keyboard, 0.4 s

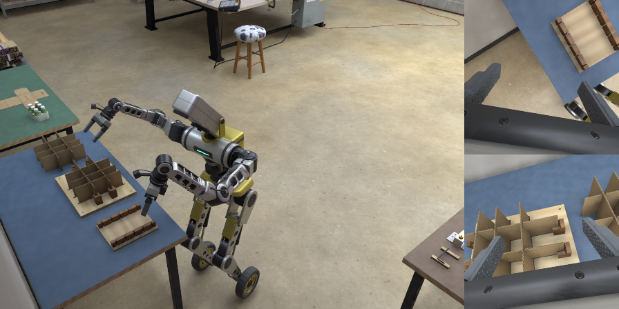R -761 1175 1828, -63 59 -50, -62 0 79, 110. L -344 1110 1220, -40 92 -2, 10 6 99, 110. Base. Camera 1422, -1 58 81, 100 1 0

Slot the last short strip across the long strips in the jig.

esc
